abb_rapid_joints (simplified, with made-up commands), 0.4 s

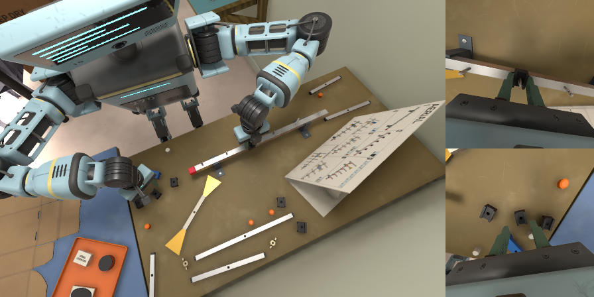R joints 129 33 -102 117 -87 81 -136, 434 -115 73, 0 -1 -100, 61 -79 1, 43. L joints 143 68 -115 132 -87 81 -112, 386 295 87, 1 0 -100, -11 99 0, 27. Torso joints 361. Base. Camera 692 155 779, -42 4 -91, 29 95 -9
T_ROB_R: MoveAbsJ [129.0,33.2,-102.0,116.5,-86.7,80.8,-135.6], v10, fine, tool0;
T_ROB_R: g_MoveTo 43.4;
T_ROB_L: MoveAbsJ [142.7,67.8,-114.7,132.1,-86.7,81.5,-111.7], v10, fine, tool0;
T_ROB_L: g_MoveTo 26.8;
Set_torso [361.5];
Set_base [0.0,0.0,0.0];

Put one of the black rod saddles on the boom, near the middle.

T_ROB_L: MoveAbsJ [142.4,67.7,-114.8,131.8,-86.6,81.3,-111.9], v10, fine, tool0;
T_ROB_L: g_MoveTo 37.8;
Set_base [-0.1,0.1,0.0];
